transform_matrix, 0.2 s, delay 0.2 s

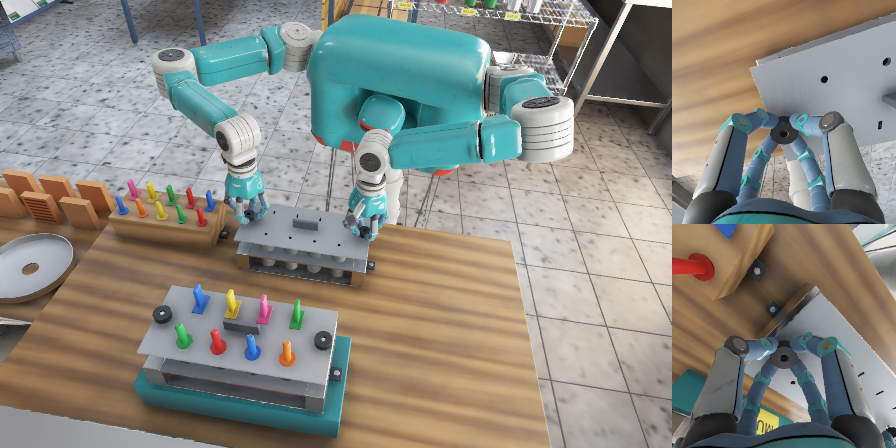R 451 -208 119, 0 1 -100, -18 98 1, 21, tips 0 -17 122, 17 0 122, 0 18 122, -18 0 122. L 392 55 120, 0 1 -100, 66 -75 0, 22, tips 0 17 122, 17 0 122, 0 -18 121, -18 0 122. Camera 1059 209 810, -67 -23 -70, -36 93 5
right matrix: -0.984 -0.176 0.002 0.451 -0.176 0.984 0.007 -0.208 -0.003 0.006 -1.000 0.119; gripper: 0.021; thumb: 0.000 -0.017 0.122; index: 0.017 0.000 0.122; middle: 0.000 0.018 0.122; ring: -0.018 0.000 0.122
left matrix: 0.755 0.656 0.000 0.392 0.656 -0.755 0.006 0.055 0.004 -0.004 -1.000 0.120; gripper: 0.022; thumb: 0.000 0.017 0.122; index: 0.017 0.000 0.122; middle: 0.000 -0.018 0.121; ring: -0.018 0.000 0.122

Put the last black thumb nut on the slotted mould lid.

right matrix: -0.770 0.637 -0.002 0.451 0.637 0.770 0.008 -0.208 0.007 0.005 -1.000 0.118; gripper: 0.007; thumb: 0.000 0.003 0.110; index: -0.010 0.000 0.104; middle: 0.000 -0.010 0.104; ring: 0.009 0.000 0.105
left matrix: 0.988 -0.154 0.000 0.392 -0.154 -0.988 0.010 0.054 -0.001 -0.010 -1.000 0.119; gripper: 0.007; thumb: 0.000 -0.001 0.112; index: -0.012 -0.001 0.102; middle: 0.001 0.009 0.105; ring: 0.010 -0.001 0.104
